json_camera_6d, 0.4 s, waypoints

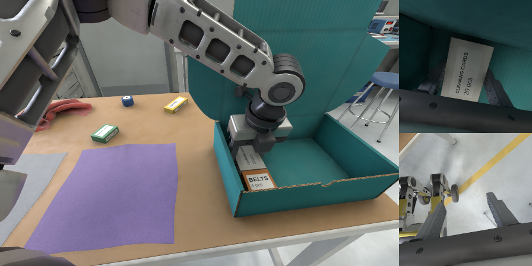R 398 134 79, -1 78 63, 96 18 -21, 69. L 116 53 418, -3 64 77, 99 -8 10, 61. Base. Head 24 39. Camera 324, 0 -78 -63
{"right": {"position": [0.398, 0.134, 0.079], "rotation": [0.277, -0.603, 0.748, 0.961, 0.181, -0.210], "gripper": 0.069}, "left": {"position": [0.116, 0.053, 0.418], "rotation": [-0.124, -0.765, 0.632, 0.992, -0.078, 0.099], "gripper": 0.061}, "base": [0.000, 0.000, 0.000], "head": [0.419, 0.679]}

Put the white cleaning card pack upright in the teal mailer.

{"right": {"position": [0.398, 0.134, 0.080], "rotation": [0.277, -0.603, 0.748, 0.961, 0.181, -0.210], "gripper": 0.069}, "left": {"position": [0.116, 0.053, 0.418], "rotation": [-0.124, -0.765, 0.632, 0.992, -0.079, 0.099], "gripper": 0.076}, "base": [0.000, 0.000, 0.000], "head": [0.416, 0.679]}
